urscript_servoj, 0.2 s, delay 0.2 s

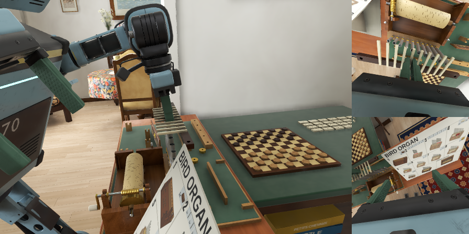R joints 131 73 -65 134 -83 95 -118, 402 -294 365, 49 11 -87, 3 -99 -11, 110. L joints 132 15 -94 94 -83 89 -88, 496 19 251, 14 3 -99, -23 97 0, 5. Torso joints 413. Base. Camera 561 -511 453, -8 93 -36, 100 7 -5
servoj([2.2788, 1.2827, -1.1387, 2.3429, -1.4427, 1.6594, -2.0524]) # right
rq_move(0) # right
servoj([2.3060, 0.2579, -1.6461, 1.6446, -1.4424, 1.5561, -1.5376]) # left
rq_move(243) # left
set_torso([0.413])
set_base([0.000, 0.000, 0.0000])

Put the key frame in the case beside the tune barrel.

servoj([2.2767, 1.2834, -1.1402, 2.3437, -1.4447, 1.6579, -2.0526]) # right
servoj([2.2486, 0.2674, -1.6912, 1.8979, -1.5143, 1.4861, -1.2945]) # left
rq_move(255) # left
set_base([0.000, 0.000, 0.0002])
